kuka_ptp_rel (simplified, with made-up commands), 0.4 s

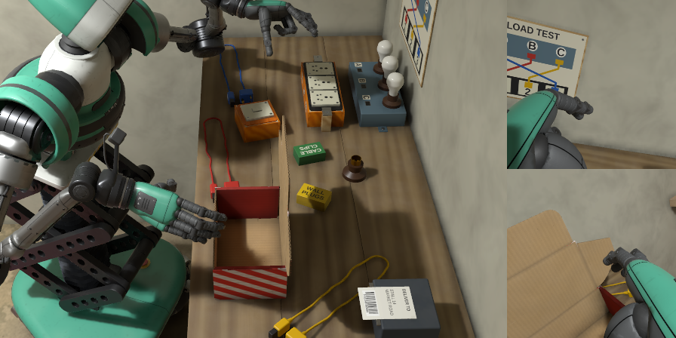R joints 3 47 34 142 -120 63 -105, 487 -264 203, 49 71 -50, 85 -51 12, 96, tips 15 -36 106, 21 130 107, 4 130 108, -13 131 104, -30 123 86. L joints 48 51 -1 141 38 -86 92, 521 215 294, 65 -53 -54, -74 -62 -27, 96, tips 15 11 123, 23 -103 125, 6 -105 125, -10 -40 66, -21 -39 60. Torso joints 159. Base. Camera 915 -1173 1155, -25 71 -66, 94 33 0

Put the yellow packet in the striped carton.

R: PTP_REL {A1 -0.03, A2 -0.04, A3 0.06, A4 0.01, A5 0.03, A6 0.01, A7 -0.04}
L: PTP_REL {A1 -0.24, A2 1.63, A3 -3.52, A4 -5.05, A5 5.97, A6 10.49, A7 -16.23}
L: GRIP(91.2)
L: SET_thumb({thumb_x 0.2, thumb_y -7.8, thumb_z 1.4})
L: SET_index({index_x 0.2, index_y 1.9, index_z 0.1})
L: SET_middle({middle_x 0.0, middle_y 2.2, middle_z 0.0})
